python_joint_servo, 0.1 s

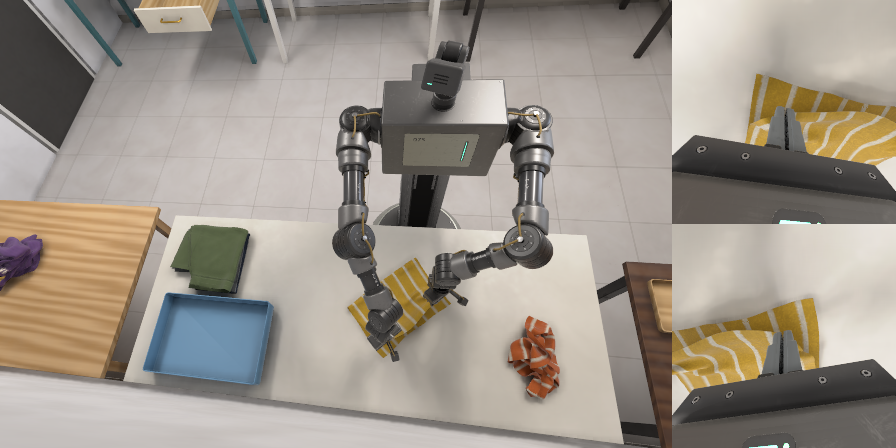R joints 84 1 -129 43 -52 26 -79, 657 -133 863, 1 9 -100, 67 -74 -6, 2. L joints 89 -1 -126 89 -54 -5 42, 501 39 864, 10 0 -99, 67 -74 7, 2. Torso joints 821. Base. Camera 859 -123 2270, -41 -16 -90, -11 99 -12
right.servo_j([1.464, 0.014, -2.254, 0.749, -0.900, 0.446, -1.378])
right.gripper.move(0.002)
left.servo_j([1.561, -0.019, -2.198, 1.545, -0.943, -0.095, 0.737])
left.gripper.move(0.002)
torso.move(0.821)
base.move(0.000, 0.000, 0.000)

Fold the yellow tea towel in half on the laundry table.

right.servo_j([1.433, -0.024, -2.260, 0.669, -0.910, 0.444, -1.405])
right.gripper.move(0.000)
left.servo_j([1.521, -0.018, -2.171, 1.480, -0.989, -0.091, 0.682])
left.gripper.move(0.000)
